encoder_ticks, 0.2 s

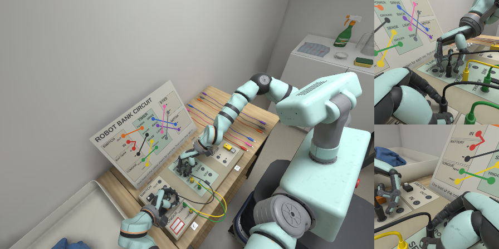R joints 132 19 -100 87 74 -22 117, 471 275 895, -33 60 -73, 88 48 0, 10, tips 13 23 104, 14 55 106, 5 37 56. L joints 127 118 -121 103 -45 77 126, 429 369 895, -37 -57 -74, -84 55 0, 10, tips 14 -23 104, 13 -54 104, 6 -36 55. Torso joints 104. Base. Camera 221 446 1568, 48 -43 -77, -74 -67 -9
3548,2262,915,3042,2893,1797,3384,10,13,23,104,14,55,106,5,37,56,3492,3395,674,3223,1533,2928,3476,10,14,-23,104,13,-54,104,6,-36,55,104,0,0,2048

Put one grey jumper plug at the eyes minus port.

3547,2262,915,3041,2893,1797,3384,11,13,22,105,14,56,106,5,36,59,3491,3394,673,3223,1533,2927,3476,11,13,-22,104,13,-56,105,6,-37,59,104,0,0,2048
